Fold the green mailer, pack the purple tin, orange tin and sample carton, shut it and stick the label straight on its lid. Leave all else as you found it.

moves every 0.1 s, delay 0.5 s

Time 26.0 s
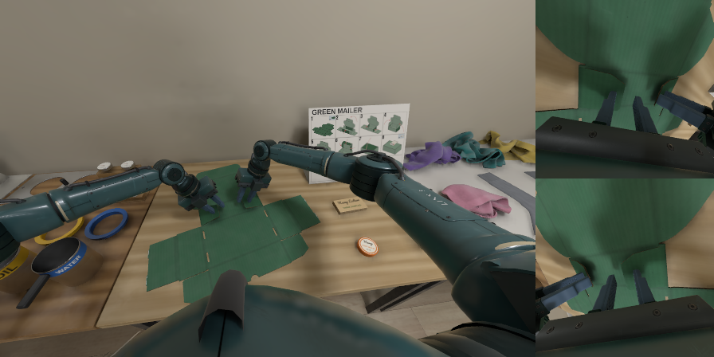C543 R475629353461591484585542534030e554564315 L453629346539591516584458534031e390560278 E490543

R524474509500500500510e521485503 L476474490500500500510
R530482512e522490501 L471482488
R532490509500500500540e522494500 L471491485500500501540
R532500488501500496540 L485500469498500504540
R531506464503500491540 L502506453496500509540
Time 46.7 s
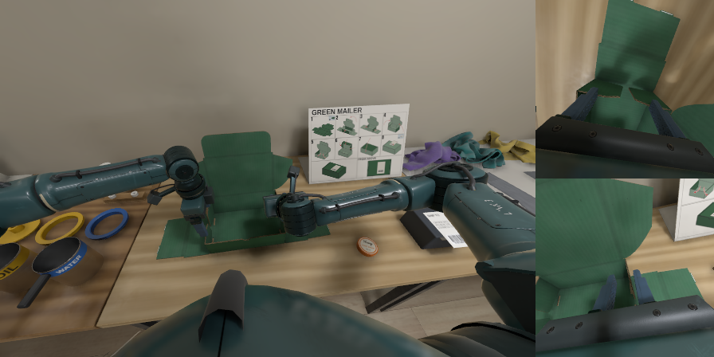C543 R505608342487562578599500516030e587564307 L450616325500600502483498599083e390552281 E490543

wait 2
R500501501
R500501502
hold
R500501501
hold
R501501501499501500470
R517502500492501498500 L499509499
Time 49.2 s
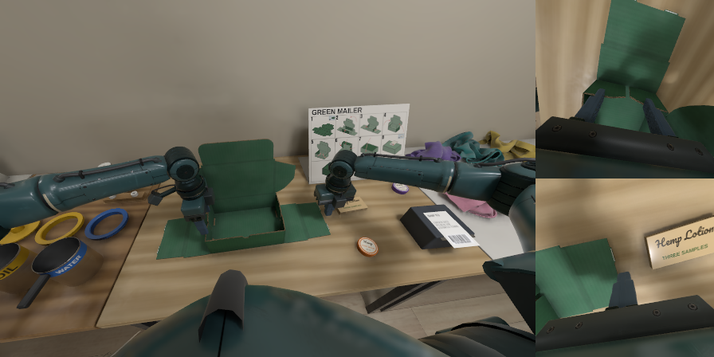C543 R550630341504600501599496514000e606555296 L450617325501600499483501599068e390553281 E490543

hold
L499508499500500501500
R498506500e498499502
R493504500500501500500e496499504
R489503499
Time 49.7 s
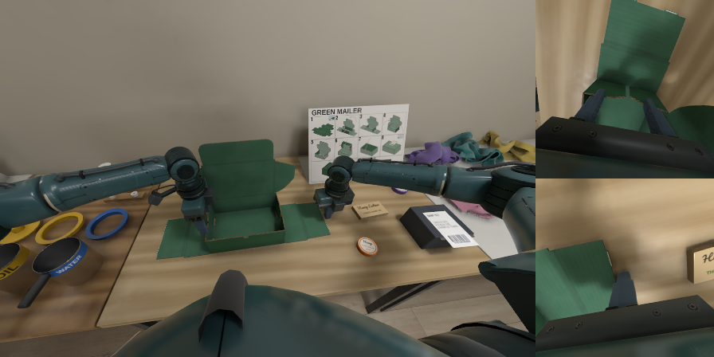C543 R550634341504600500599496514000e605557297 L450617325501600499483501599068e391553281 E490543

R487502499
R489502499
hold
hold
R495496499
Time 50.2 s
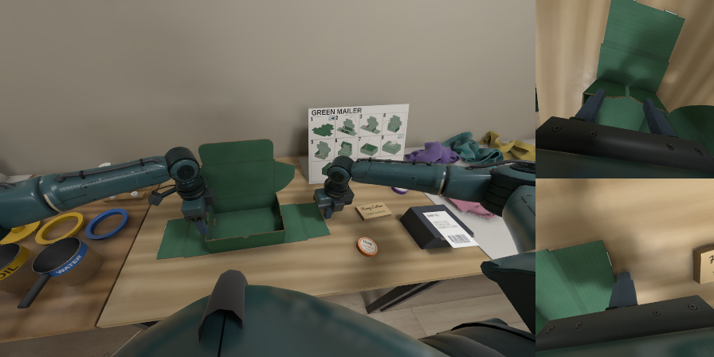C543 R549634341505600501599495513000e604556298 L450617325500600500483500599068e390553281 E490543

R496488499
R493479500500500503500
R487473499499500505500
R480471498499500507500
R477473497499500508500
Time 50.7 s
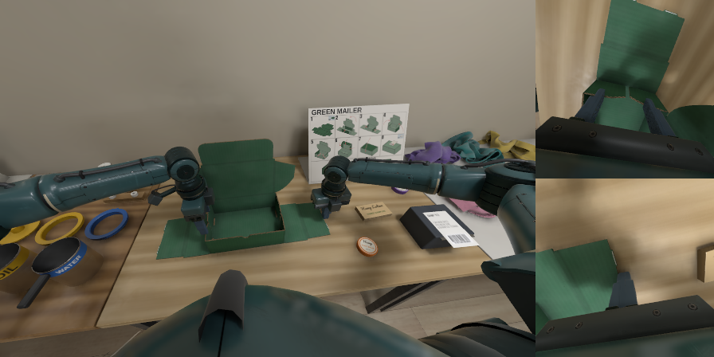C543 R548634341505600500599495513000e603556298 L450617325500600500483500599068e390553281 E490543

R489482499499500508500 L499509498
R506495501499500506500
R518515503
R520530503500500502500
R514525502
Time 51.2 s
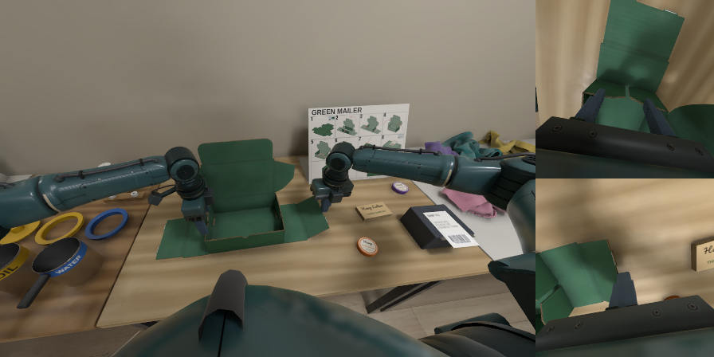C543 R544622340499600500599501513000e605553298 L450617325500600500483500599068e390553281 E490543

R507511502
R501502501
hold
hold
hold
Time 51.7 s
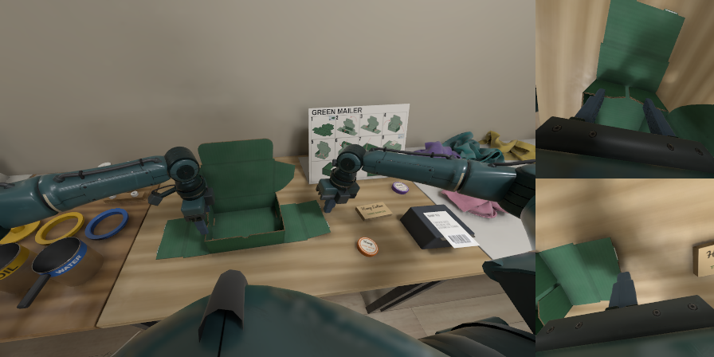C543 R549627341492600499599508513000e608554294 L450617325500600500483500599068e390553281 E490543

R496512500
R494521499e493505506
R493518499
R494506501500500501500
R494496500499500508500
R491490499498500517500
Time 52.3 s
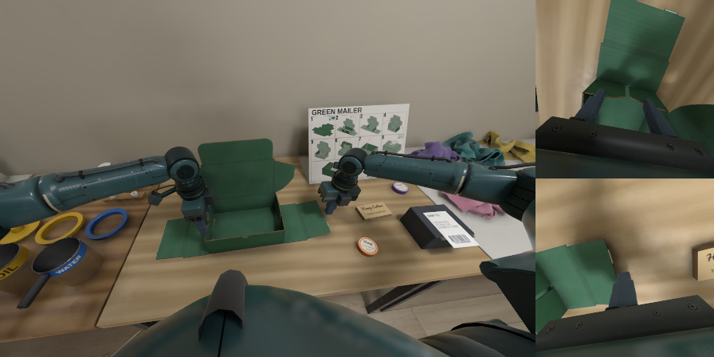C543 R549628341492600499599509513000e609554293 L450617325500600500483500599068e390553281 E490543

R487485498497500522500
R482482499498499523500
R476480501508499517500
R472480503518499511500
R470477502519499506500
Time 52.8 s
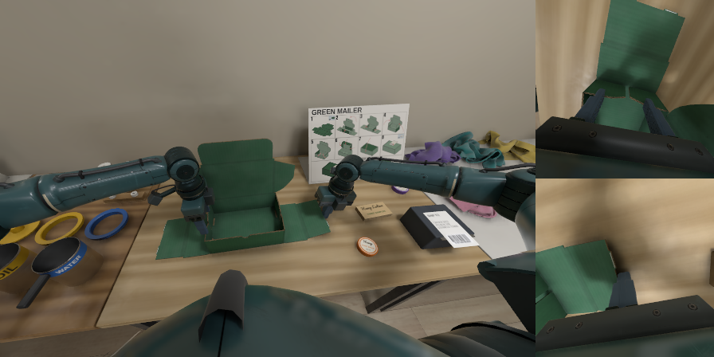C543 R547633340484599498598516513000e608556294 L450617325500600500483500599068e390553281 E490543

R470474501515500503512
R469473501512501498500
R467475500511502493524
R466479500511503490500
R468482500510505488518
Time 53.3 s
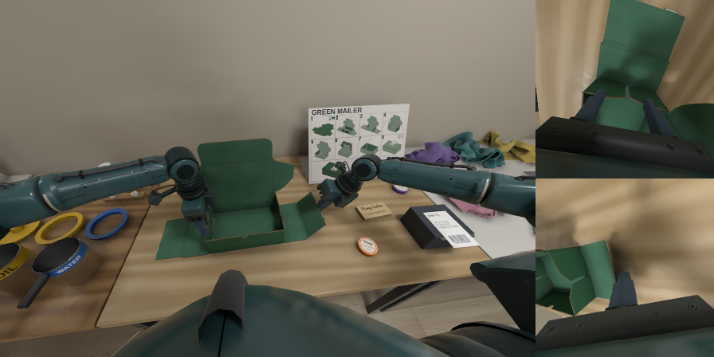C543 R537623341457590510589541519000e614555286 L450617325500600500483500599067e390553281 E490543

R468487499508506488500e464499534
R467491498507506488516
R468497498507506489500
R472501498506505490500
R483502499504503494500
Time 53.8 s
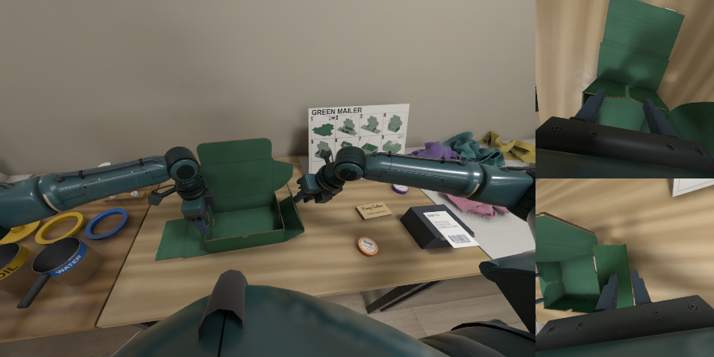C543 R522610341467589530593527524028e610554292 L450617325500600500483500599068e390553281 E490543

R493501501
hold
hold
hold
hold
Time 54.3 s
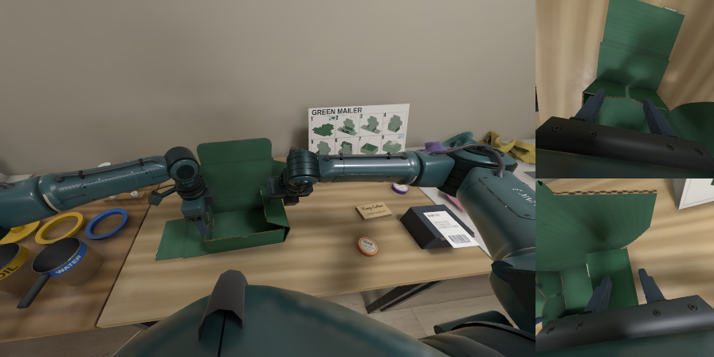C543 R506607339488589544599505516048e590555308 L450617325500600500483500599068e390553281 E490543

R491512503500500497513
R483523504501500495500
R486528504501501495500
R495525502
R501523501
R502523500499500500488
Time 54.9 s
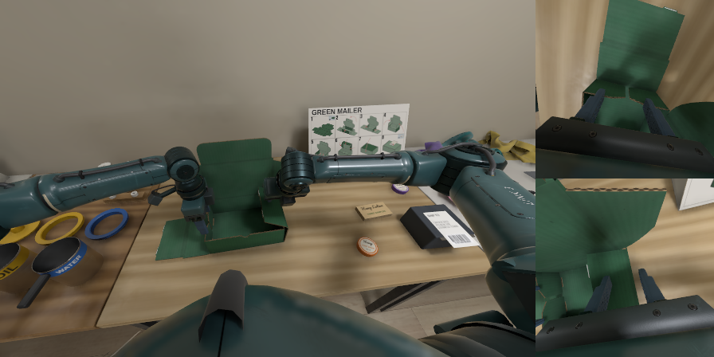C543 R505607339488589544599505516048e587555310 L450617325500600500483500599068e390553281 E490543

R502521501
R503520501500499500482
R505517501
R506514501500500500484
R504508501
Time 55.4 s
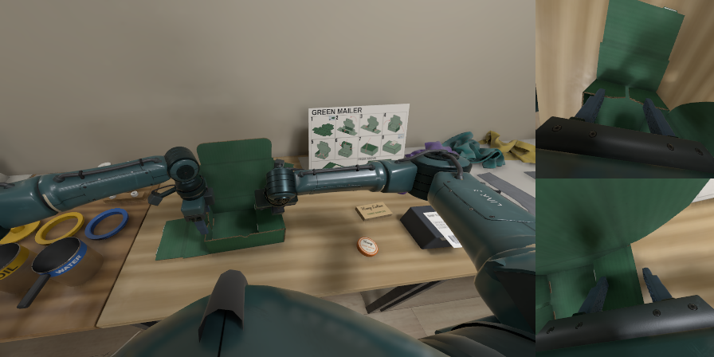C543 R501618340494589545599499515061e579560312 L450617325500600500483500599068e390553281 E490543

R503503501500500499470
R505500501
R506499502
R505499502
hold
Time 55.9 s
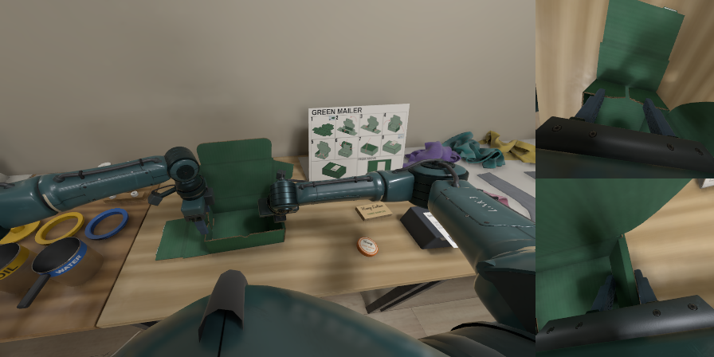C543 R503628340493589545599500515028e581564310 L450617325500600500483500599068e390553281 E490543

hold
hold
hold
R499506501499500500497
R499511501
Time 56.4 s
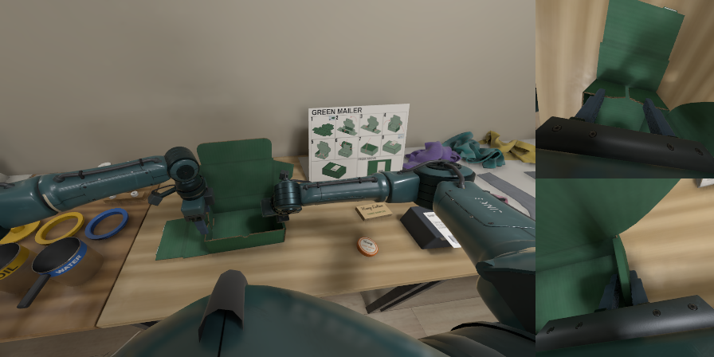C543 R505627341492589545599501516014e583564309 L450617325500600500483500599068e390553281 E490543

R499517501
R499521501499500499504
R499523500
R499523500
R499522500501501500500
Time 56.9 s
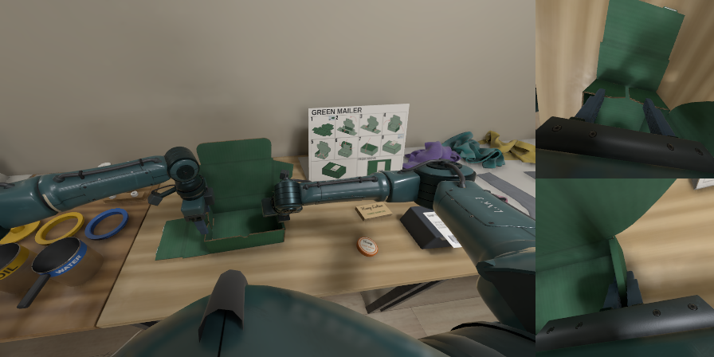C543 R505627341493589545599500516009e583564309 L450617325500600500483500599068e390553281 E490543

hold
hold
R499518502503501500490 L499487499
R499516502 L496469498499502500460
R499514502 L484472499500513500460
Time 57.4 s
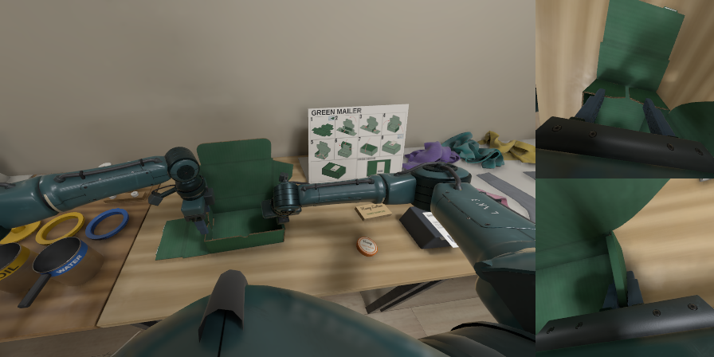C543 R505631341493590543599500516010e582565310 L450617326500600500483500599068e390553282 E490543

R499513502 L471491497499525501460
R499512502 L464502495499530501460
L463504495499531500460e479493478
L463505496499531500460
L465505497499531500500
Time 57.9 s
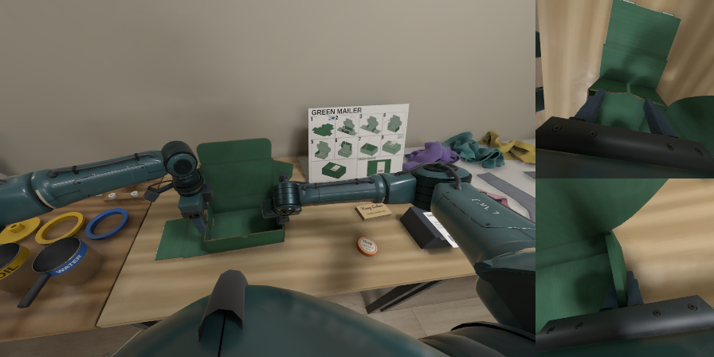C543 R505631341493591542599500516009e582565309 L449609324500600500486501599063e388549280 E490543

L466507497499531501500
L468511497500531501500
L471516498500531500500
L474520499499531500500
L476524500499531501500
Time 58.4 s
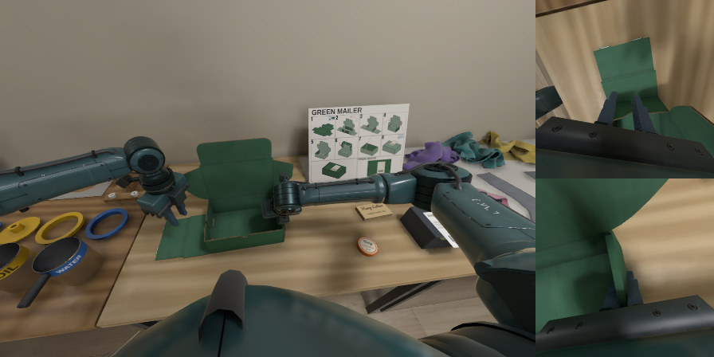C543 R505631341494591542599500516009e582565309 L431609321499600499539502592018e378547269 E490543

L478527500499531501500
L482529501499531500500
L484529502500528500500e499505497
L490525501500518500500
L495520501
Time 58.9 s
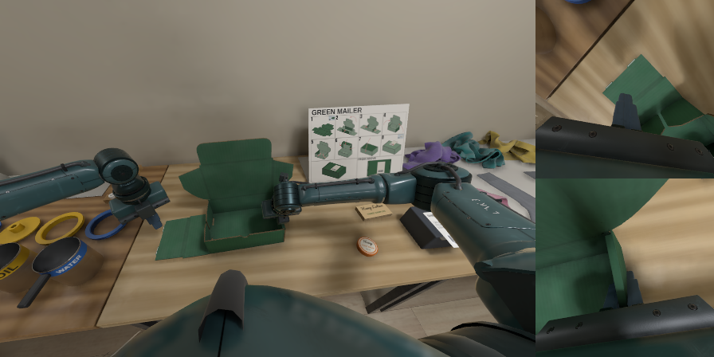C543 R505631341494591542599500516009e582565309 L415616320497600499582503556000e373549261 E490543

L498518501
L499517501
L500511501
L500506501
L500504501
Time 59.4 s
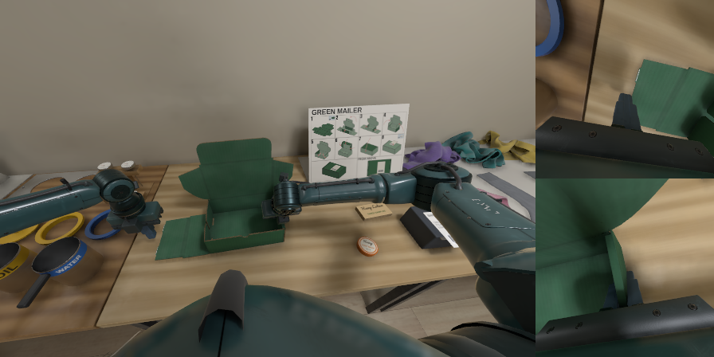C543 R505630341494591542599500516009e582565309 L407630319496600500599504516000e372552260 E490543

hold
hold
L504503502
L507501503
L510501504
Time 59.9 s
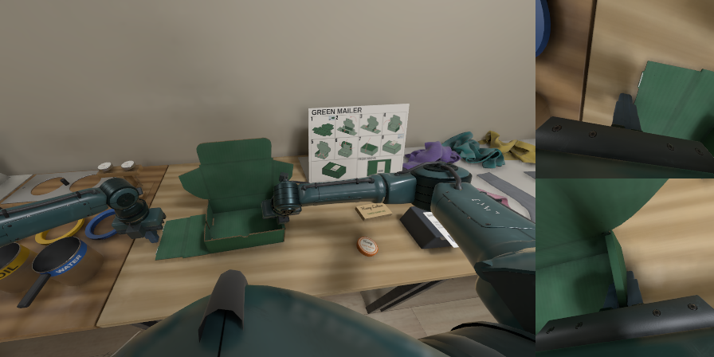C543 R505630341494591542599500516009e582565310 L407635320496600500599504516000e373554260 E490543

L507501503
L504501502
hold
L504501502500501499500
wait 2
L503494502
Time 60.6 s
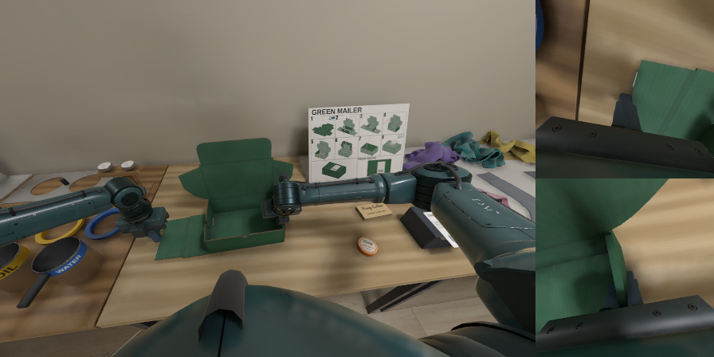C543 R505630341494591542599500516009e582565309 L409634320496600499599504516000e374554261 E490543

L503486502
L507479502501500497500
L512475503501500495500
L519472504501500493500
L522474504501500492500
L510482502501500493500
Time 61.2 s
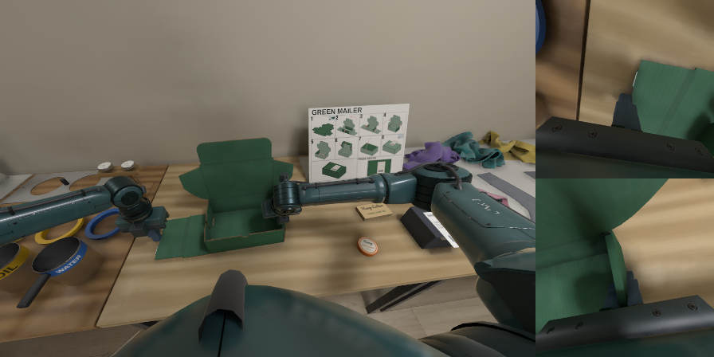C543 R505630341494591542599500516009e582565309 L409632320495600499599505515000e374553261 E490543

L492495499500500494500
R499512502 L481515498500500496500e494500488
L480531498
L486526499
L494512500
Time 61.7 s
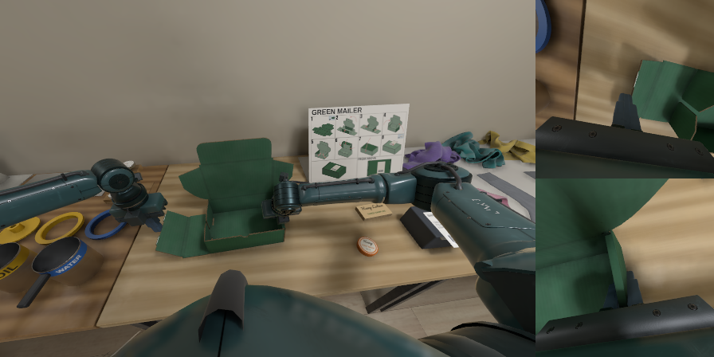C543 R505630341494591542599500516009e582565309 L415620321504600501599496516000e372550260 E490543

hold
hold
hold
hold
L500501502
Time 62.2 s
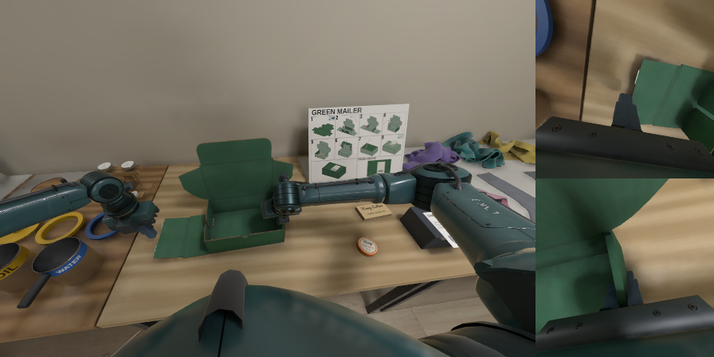C543 R505631341494591542599500516009e582565309 L408628320509600502598491516000e370551256 E490543

L500502502
L500502502
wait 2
L502512502
L504522503
L505519502
L505507502500500498500
L506497502501500491500
